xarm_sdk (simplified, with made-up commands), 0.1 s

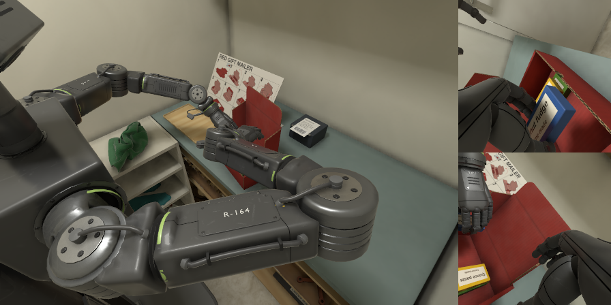R 498 -61 1002, 35 3 -94, 88 32 34, 66, tips 13 0 104, 18 79 105, 3 78 106, -11 79 102, -23 80 90. L 571 114 897, 42 -9 -90, 20 98 0, 40, tips 13 -11 104, 17 -64 105, 4 -64 105, -11 -59 102, -23 -61 92. Base. Camera 124 -425 1488, 45 55 -70, 74 -67 -6
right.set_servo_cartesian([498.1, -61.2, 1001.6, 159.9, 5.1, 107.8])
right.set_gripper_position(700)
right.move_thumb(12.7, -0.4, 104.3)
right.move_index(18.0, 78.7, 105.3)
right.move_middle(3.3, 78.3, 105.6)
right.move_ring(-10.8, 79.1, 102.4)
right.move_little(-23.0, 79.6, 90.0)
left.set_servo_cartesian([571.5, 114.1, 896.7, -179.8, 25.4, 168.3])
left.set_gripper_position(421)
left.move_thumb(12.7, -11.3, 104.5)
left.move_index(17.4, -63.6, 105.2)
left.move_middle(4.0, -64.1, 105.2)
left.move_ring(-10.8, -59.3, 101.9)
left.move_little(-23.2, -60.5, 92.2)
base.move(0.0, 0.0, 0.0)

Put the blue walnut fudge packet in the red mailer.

right.set_servo_cartesian([498.4, -61.7, 1001.4, 159.9, 5.1, 107.9])
right.move_thumb(12.9, -0.3, 104.3)
right.move_index(18.0, 79.3, 105.4)
right.move_middle(3.3, 78.5, 105.6)
right.move_ring(-10.7, 78.9, 102.4)
right.move_little(-23.0, 79.7, 90.1)
left.set_servo_cartesian([599.0, 89.2, 882.1, -179.7, 25.8, 167.3])
left.set_gripper_position(265)
left.move_thumb(12.3, -25.2, 102.5)
left.move_index(17.3, -55.2, 103.5)
left.move_middle(4.2, -61.9, 104.9)
left.move_ring(-10.6, -57.0, 101.5)
left.move_little(-23.2, -60.4, 92.2)
base.move(0.1, 0.0, 0.0)
